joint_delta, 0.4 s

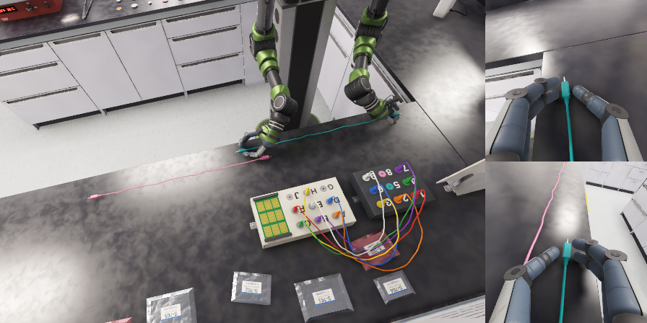R joints 2 -22 113 134 52 -21, 380 -411 18, -2 -86 -52, -97 -11 23, 20, tips 0 -19 145, 12 17 146, -12 18 146. L joints -33 -15 108 124 79 0, 385 250 18, 0 86 -52, 96 -15 -23, 20, tips 0 19 145, 12 -18 147, -12 -18 147. Torso joints 653. Base. Camera 972 -511 920, -51 7 -86, 24 97 -6

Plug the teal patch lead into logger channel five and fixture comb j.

R501500497500498501492t500505500i500496500m500495500 L501500498501498502492t500496500i500505500m500505500 B500500500
